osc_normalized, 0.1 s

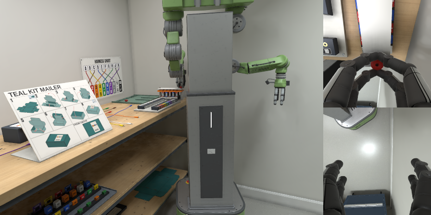R 40 -479 36, 0 0 -100, 89 -46 0, 126, tips 18 -74 147, 18 74 147, -18 74 147, -18 -74 147. L 418 155 112, 0 -1 -100, 92 -39 0, 0, tips 18 5 144, 18 -3 145, -18 -3 145, -18 4 145. Base. Camera -1508 200 370, 97 6 -22, 5 -100 -5

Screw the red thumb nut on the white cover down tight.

[0.000, 0.000, 0.000, 0.000, 0.000, 0.000, -1.00, 0.000, 0.000, 0.000, 0.000, 0.000, 0.000, 0.000, 0.000, 0.000, 0.000, 0.000, 0.000, -0.003, 0.001, 0.001, 0.001, 0.001, -0.280, 1.00, 0.000, 0.043, 0.012, 0.000, -0.066, 0.018, 0.000, -0.057, 0.019, 0.000, 0.058, 0.019, 0.000, 0.000, 0.000]
